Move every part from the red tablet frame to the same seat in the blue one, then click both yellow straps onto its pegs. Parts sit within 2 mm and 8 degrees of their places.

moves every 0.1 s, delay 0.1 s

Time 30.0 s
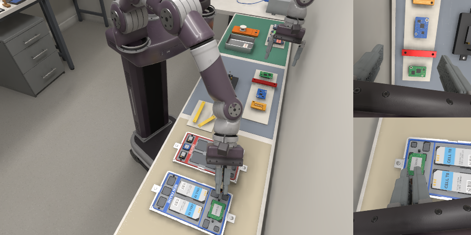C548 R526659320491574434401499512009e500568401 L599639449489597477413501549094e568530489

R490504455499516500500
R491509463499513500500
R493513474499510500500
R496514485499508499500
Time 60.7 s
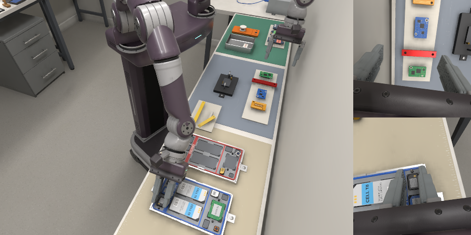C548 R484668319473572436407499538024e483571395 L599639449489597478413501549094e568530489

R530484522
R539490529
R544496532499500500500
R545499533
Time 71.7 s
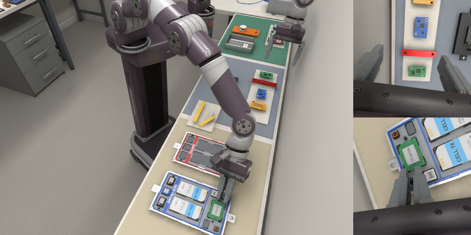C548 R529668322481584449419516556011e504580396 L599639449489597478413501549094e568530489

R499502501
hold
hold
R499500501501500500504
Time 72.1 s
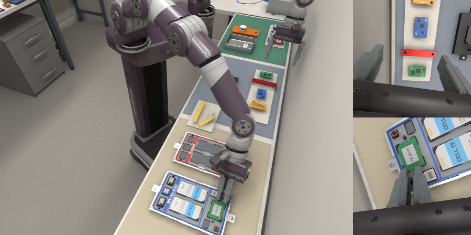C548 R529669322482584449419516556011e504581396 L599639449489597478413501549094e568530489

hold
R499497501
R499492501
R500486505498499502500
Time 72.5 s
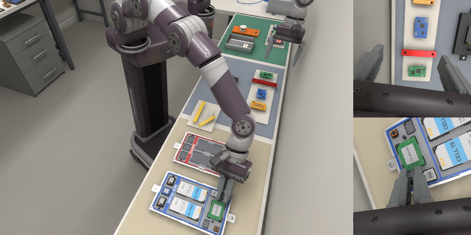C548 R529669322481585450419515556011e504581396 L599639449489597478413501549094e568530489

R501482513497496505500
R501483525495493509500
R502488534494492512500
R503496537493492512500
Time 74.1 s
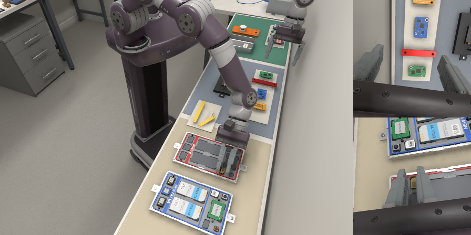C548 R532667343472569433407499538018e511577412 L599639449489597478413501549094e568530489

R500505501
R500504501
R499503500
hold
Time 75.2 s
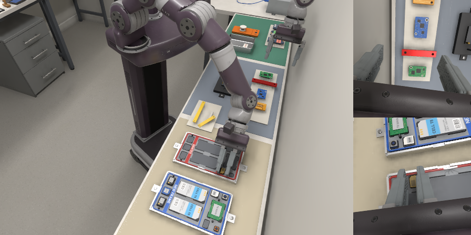C548 R532669343472569433407499538018e511578412 L599639449489597478413501549094e568530489

hold
hold
R499496501499500500497
R499492501499500500506
R497487496
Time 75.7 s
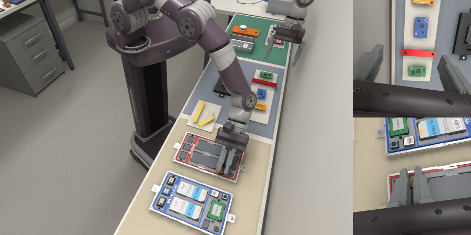C548 R532668343472569433407500538011e511578412 L599639449489597478413501549094e568530489

R494484487
R489485475
R484490464
R481494458500501500500
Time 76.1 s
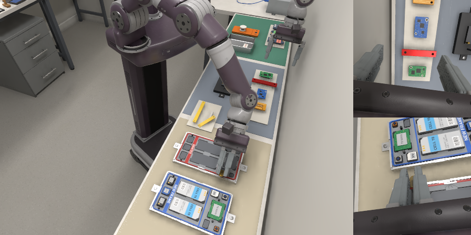C548 R529662336472569433408500538011e509575410 L599639450489597477413501549094e568530489

R481497455
R481499455500500500500
R481500456
R482501459
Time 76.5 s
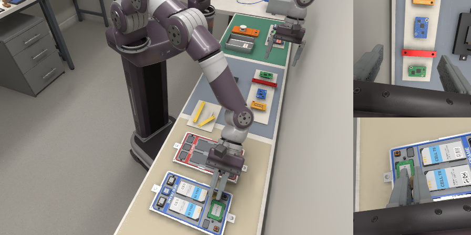C548 R520662316471569434408499539011e503579397 L599639449489597477413501549094e568530489

R485503465
R489506474
R493509484
R496509492
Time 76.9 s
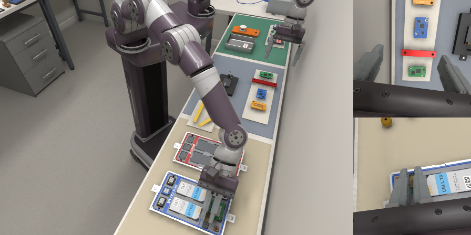C548 R515665304471569434408499539011e500586391 L599639449489597478413501549094e568530489

R498505497
hold
hold
R500500502
hold
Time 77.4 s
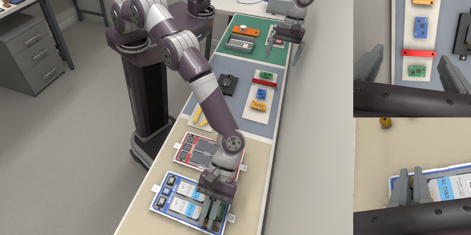C548 R515666303471569434408499539011e500588390 L599639449489597478413501549094e568530489

R499501501
R499502500
R499504500500499500500
R499504501
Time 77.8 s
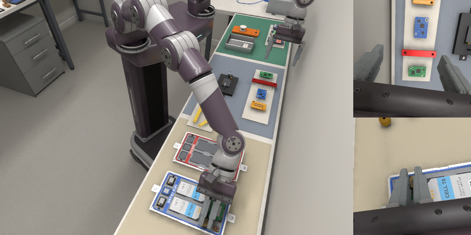C548 R515668303471569434408499539011e500589390 L599639449489597478413501549094e568530489

R499502501
R500502501
hold
R499501501
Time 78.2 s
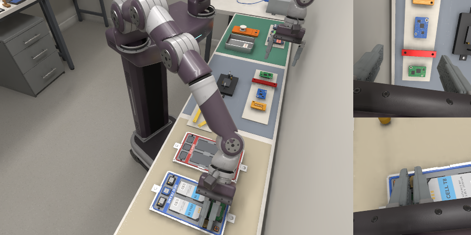C548 R515669303472569433408499538011e500590390 L599639449489597478413501549094e568530489

hold
hold
R499500501500500500510
R499500501500500500507
R499500501
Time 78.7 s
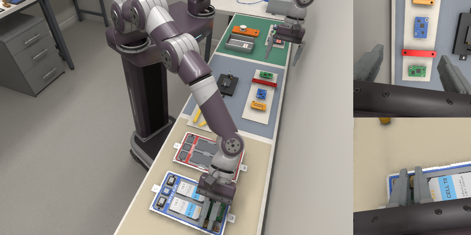C548 R515669303472569433407499538021e500590390 L599639449489597478413501549094e568530489

hold
R499496501
R499490501
R499482507500502500500
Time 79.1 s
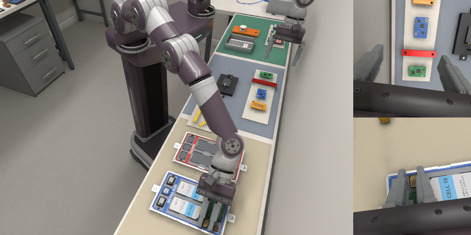C548 R515669303472569433407499538018e500590390 L599639449489597478413501549094e568530489

R501476517501505500500
R502477531503507500500
R503484545503509499500
R504491554503510499500
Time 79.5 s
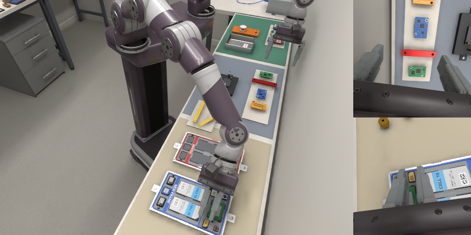C548 R515661309469570436410499543018e501581393 L599639449489597478413501549094e568530489

R504497556504510499500
R503499556504510500500
R503500556504511500500
R504500557504511499500
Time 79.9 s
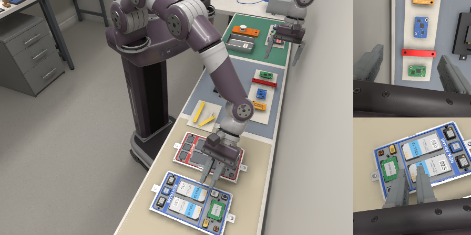C548 R518659331462573443416498554018e505571403 L599639449489597478413501549094e568530489

R504500557504510499500
R504500557504510499500e507491524
R503500557504511499500e506492524
R503500556503511498500
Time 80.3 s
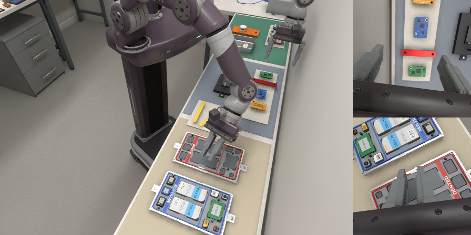C548 R520659354456576452424497565018e508566413 L599639449489597478413501549094e568530489

R504500556503510498500
R504500557504510499500
R504500557504511498500
R503501554503511498500
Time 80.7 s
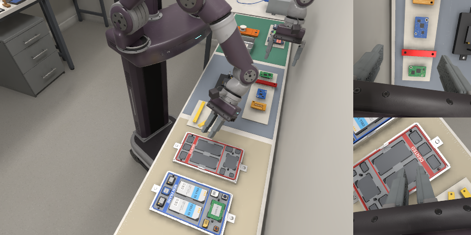C548 R522659377452579461434496575018e511562423 L599639449489597478413501549094e568530489

R503504548503509498500
R502506538503507499500
R501509526502506499500
R500509515502504499500
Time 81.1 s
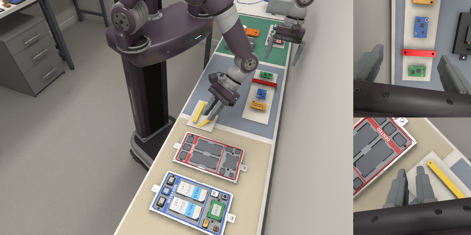C548 R525661397449581470444495583018e513561431 L599639450489597478413501549094e568530489

hold
R499502502
hold
hold
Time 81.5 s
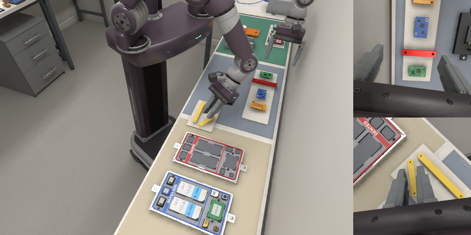C548 R525663400449582473446495584018e514562432 L599639449489597478413501549094e568530489

hold
R496506497500500500503
R493512494
R494513495
R498509498
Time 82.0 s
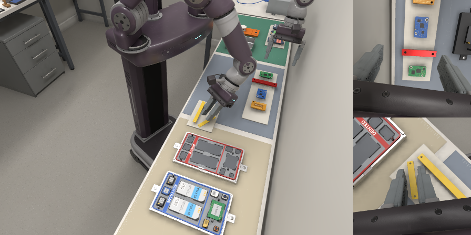C548 R524666399449582473446495584021e514564431 L599639450489597477413501549094e568530489

R499506500
R499504501
R499503501
R499503500
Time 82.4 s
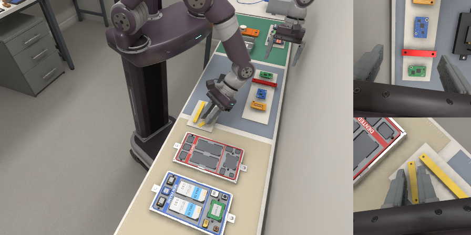C548 R523670398449582473446495584021e515567430 L599639449489597477413501549094e568530489

hold
R499500500500501500500
hold
hold
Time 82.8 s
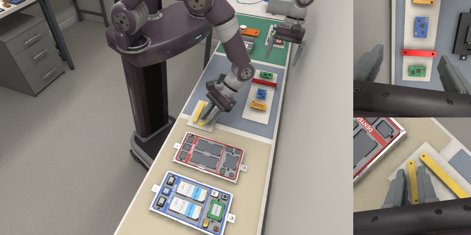C548 R523670398449582473447495584021e515567430 L599639449489597478413501549094e568530489

R499499500500500500488
hold
hold
hold
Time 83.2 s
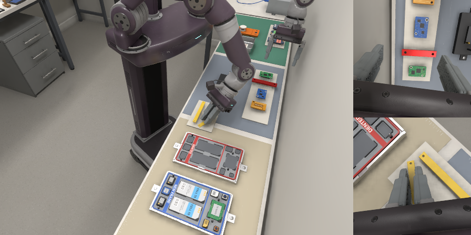C548 R523670398449582473447494585012e515567430 L599639449489597478413501549094e568530489

R499498501
R499494501
R498487499500499500500
R498480489499496501500
R499476476498493501500
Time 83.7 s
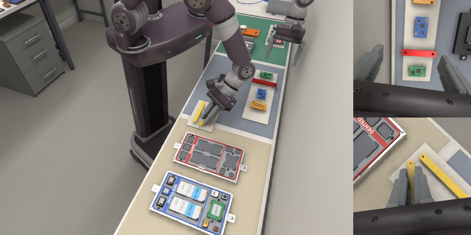C548 R523667397449582472446495584012e514564430 L599639449489597478413501549094e568530489

R500481461498491501500
R500488450498490502500
R499495445497489502500
R500498444496488501500
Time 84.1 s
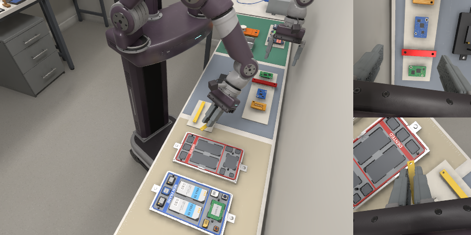C548 R523661384451580466437495578012e512562425 L599639450489597477413501549094e568530489

R500499444496488501500
R500499444496489501500
R500499444497489501500
R500499445497488500500
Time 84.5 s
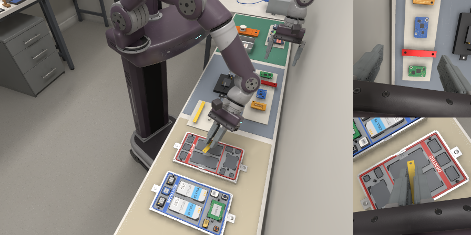C548 R523660357456577455425496566012e509567413 L599639449489597477413501549094e568530489

R500499445496488500500
R500499444496488500500
R501499444496488500500
R501500445496488500500
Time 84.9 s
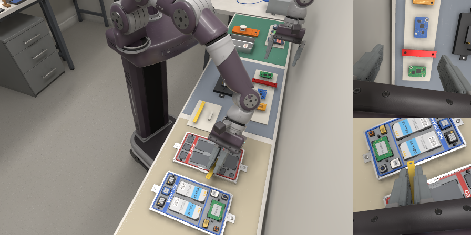C548 R523660334463575445415497553012e506573403 L599639449489597477413501549094e567530489

R500503451496489500500
R500507458497491500500
R500510471497493500500
R501512483498495500500
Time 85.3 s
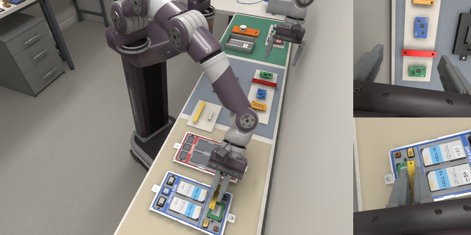C548 R522662317469573439410498543012e505579397 L599639449489597477413501549094e567530489

R501508494
R500504499
hold
hold
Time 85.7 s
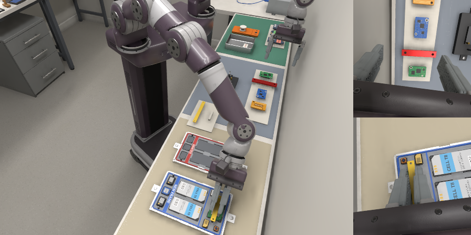C548 R523665312472572436408498539012e504584395 L599639449489597478413501549094e567530489

hold
hold
hold
R500499502
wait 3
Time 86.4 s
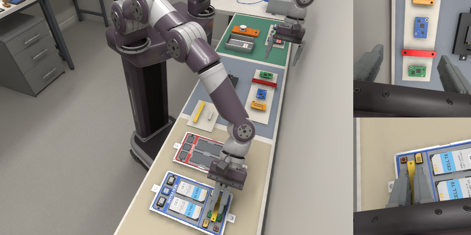C548 R523665312472572436408498539012e504584395 L599639449489597478413501549094e567530489

R499501501
R499502501
R499503501
R499502501
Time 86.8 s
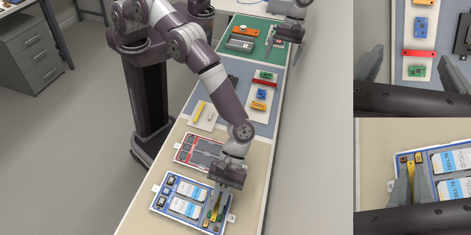C548 R523666312472572437408498539012e504585395 L599639449489597478413501549094e567530489

R499503501
R499503501
R499502501
hold
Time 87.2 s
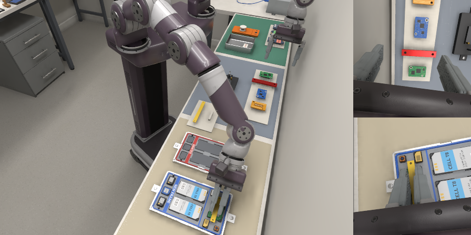C548 R523668312472572436408499539012e504586395 L599639449489597478413501549094e567530489

hold
hold
R499500501500500500510
R499500501500500500507
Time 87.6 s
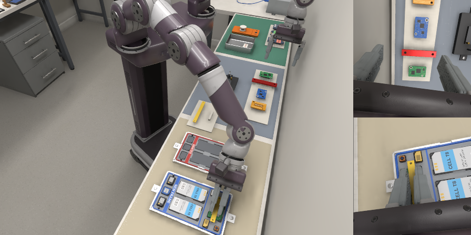C548 R523668312472572436408499539022e504586395 L599639449489597478413501549094e567530489

hold
hold
R499497500
R499494500
R497493501
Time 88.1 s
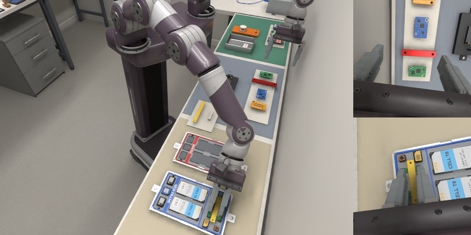C548 R523668312472572436408499539019e504586395 L599639449489597478413501549094e567530489

R493494504
R491497505
R492499504
R494502502
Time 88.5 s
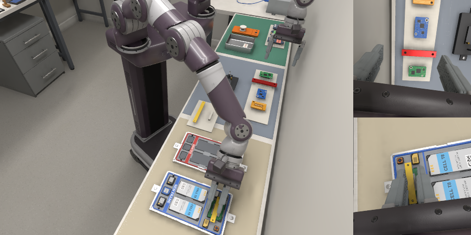C548 R521666313472572436408499539019e503583395 L599639449489597478413501549094e567530489

R496504501
R498503501
hold
hold
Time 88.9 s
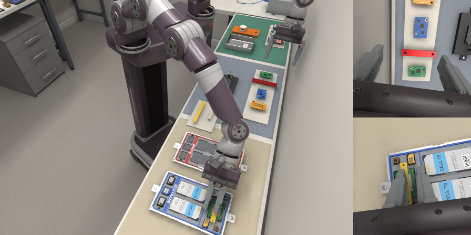C548 R519667314472572436408499539019e502583395 L599639449489597478413501549094e567530489

R499505501
R499507501
R499510501
R498513501
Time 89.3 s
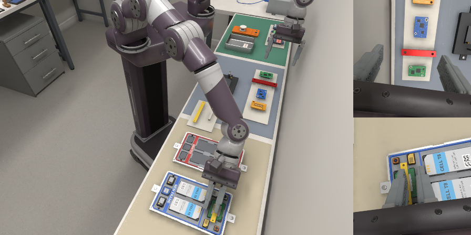C548 R520667314472571435408499539019e503584395 L599639450489597477413501549094e568530489

R498513501
R498512501
R498507501
R498502501
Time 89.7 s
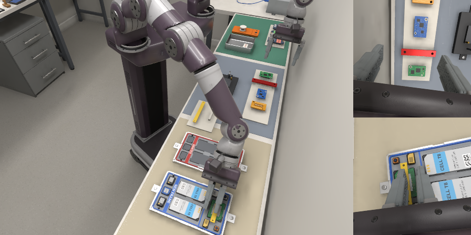C548 R519667314472571435408500539019e503585395 L599639450489597477413501549094e568530488

R499501501
hold
hold
hold
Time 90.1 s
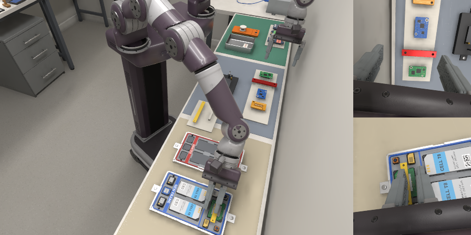C548 R520667314472572436408499539019e503584395 L599639449489597478413501549094e568530489

R499496501
R499489503
R499481511
R499477522
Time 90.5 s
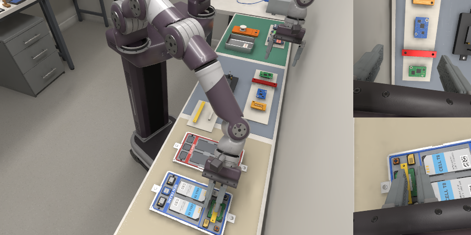C548 R520664315472572436408499539019e502579396 L599639449489597478413501549094e567530489

R498481537
R499488547501500500500
R499495553
R499499554
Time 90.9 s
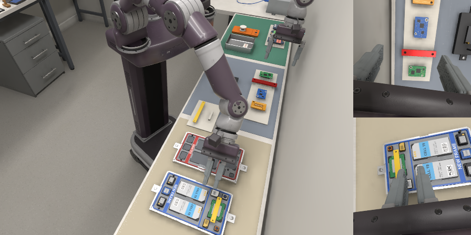C548 R520658330473572436408499538019e502570403 L599639449489597478413501549094e567530489

R498500554e500486530
R498500554501501500500e499487530
R498500554e499488529
R498500554
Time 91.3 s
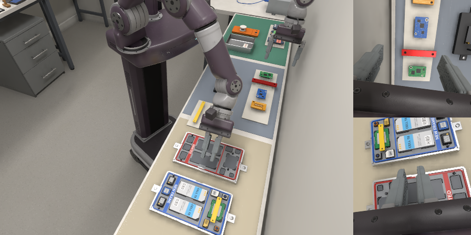C548 R520658354473572436408500538019e502562419 L599639449489597478413501549094e567530489

R498501553501500500500
R499501553
R499500554
R498500554502501500500
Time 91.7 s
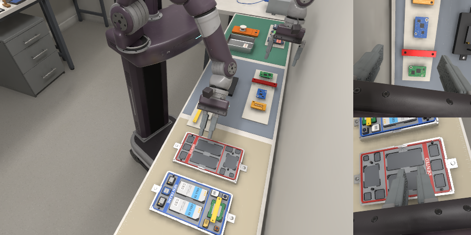C548 R521658376474573436407500538019e502558431 L599639449489597478413501549094e568530489

R498500554
R498500553
R499501553501500500500
R499501552
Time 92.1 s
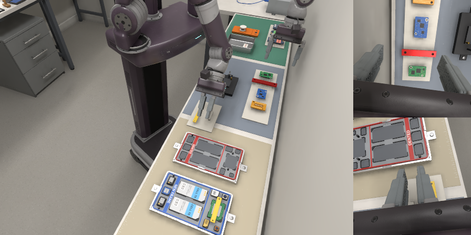C548 R521658398474573437407500538019e502556443 L599639449489597478413501549094e568530489

R498503548
R498505540
R498508529
R499509518
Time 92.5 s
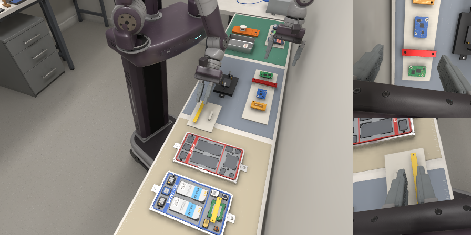C548 R521660413474573437407500538019e503556450 L599639450489597478413501549094e568530489

R499507509
R499504503
hold
hold
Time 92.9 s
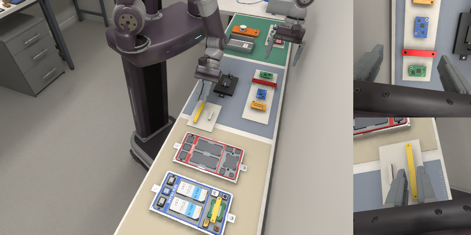C548 R521662416474574438407500538019e505558453 L599639449489597478413501549094e568530489

hold
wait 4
R496502491
R494505483
R494508482
